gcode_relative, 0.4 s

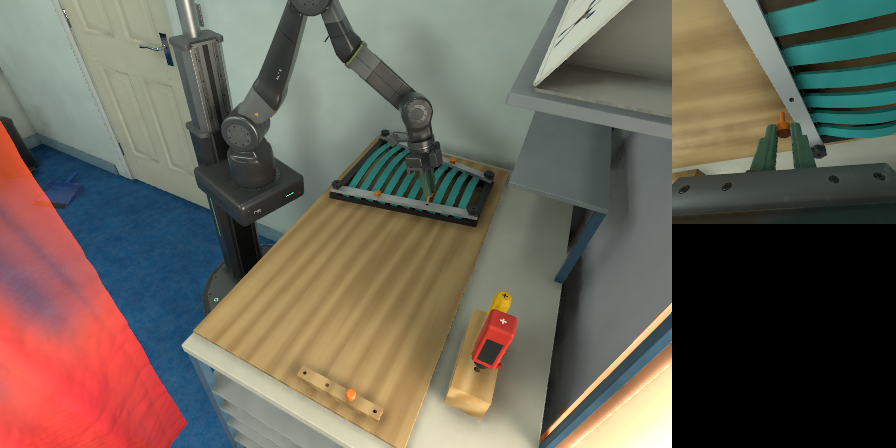R 576 240 107, 35 5 -94, -16 99 -1, 15. Base. Camera 1010 -538 745, -53 52 -67, 69 72 1

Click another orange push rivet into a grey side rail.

G91 G1 X-4.6 Y10.5 Z-8.8 A0.0 B0.4 C0.8 S0.0
